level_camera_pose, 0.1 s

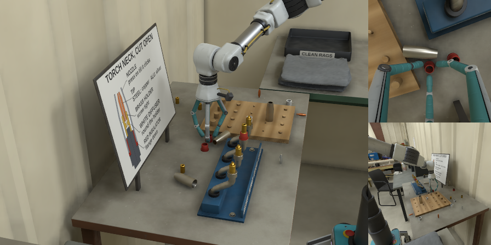R 63 849 1454, 0 100 0, -91 0 -41, 35, tips 0 -24 199, 20 12 200, -21 12 200. Base. Camera 869, -1 48 88, 100 2 0
R516712614500600500409500459035t500500500i500500500m500500500 B500500500

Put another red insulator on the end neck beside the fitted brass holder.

R516712614500600500409500459028t500503500i496497500m504498500
